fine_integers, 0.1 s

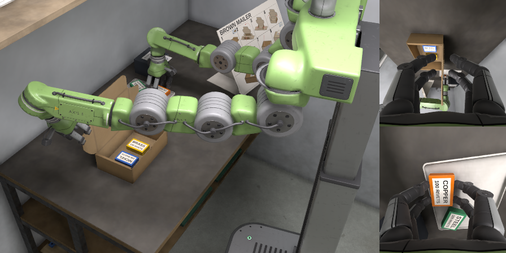R 633 -326 25, -1 -1 -100, 29 96 -1, 44, tips 19 -32 146, 18 28 146, -18 28 146, -18 -31 146. L 691 216 217, -8 -46 -88, 99 -16 0, 26, tips 19 21 146, 18 -21 147, -18 -21 147, -18 21 147. Base. Camera 11 1127 1202, 24 -71 -66, -95 -32 0
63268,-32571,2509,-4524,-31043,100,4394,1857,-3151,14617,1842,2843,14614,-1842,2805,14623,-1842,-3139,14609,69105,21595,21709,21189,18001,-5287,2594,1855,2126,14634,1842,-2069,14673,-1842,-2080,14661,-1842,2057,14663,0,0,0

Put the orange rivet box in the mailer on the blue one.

63022,-31765,5289,-4527,-31068,80,2938,1858,-2619,14536,1842,2160,14429,-1842,2090,14472,-1842,-2242,14450,69137,21590,21700,21186,17998,-5293,2633,1855,2207,14674,1842,-2103,14682,-1842,-2115,14671,-1842,2092,14673,-14,-1,-1
